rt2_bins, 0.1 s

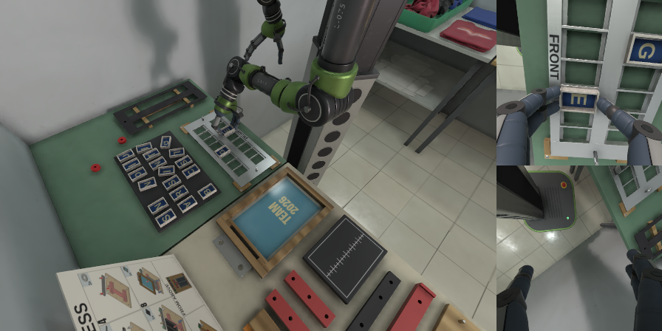R 80 -222 1037, 22 0 -98, 98 0 22, 126, tips 0 -75 146, 12 74 147, -12 74 147. L 269 -12 876, 0 0 -100, 87 49 0, 49, tips 0 32 145, 12 -33 146, -12 -33 147. Base. Camera 336 647 1534, -14 -57 -81, -98 19 4

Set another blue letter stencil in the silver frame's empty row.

0 128 128 128 128 128 128 0 128 128 128 128 128 128 128 128 128 128 128 128 128 128 128 152 128 135 129 128 121 129 128 121 129 128 128 128
